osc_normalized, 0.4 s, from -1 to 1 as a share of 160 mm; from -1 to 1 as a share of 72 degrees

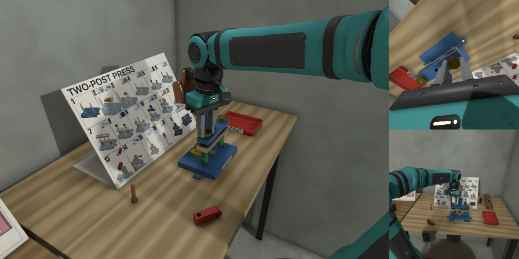R 370 -263 139, 0 0 -100, 59 81 0, 27. Camera 245 383 530, 20 -84 -51, -97 -24 1

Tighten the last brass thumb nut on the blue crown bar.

[0.002, 0.001, 0.005, 0.000, 0.000, -0.656, 0.66]
